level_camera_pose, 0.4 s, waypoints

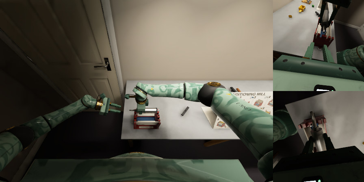R 28 568 305, 1 100 0, 0 0 100, 34. L -125 575 315, 88 48 3, 4 0 -100, 30. Base. Head 0 50. Camera 733, 0 77 64, 100 0 0
R507642326501600500500500600034 L469644329588548503504500400030 B500500500 E500500

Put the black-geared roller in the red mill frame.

R507642326501600499500501600024 L475649327588548503503500400030
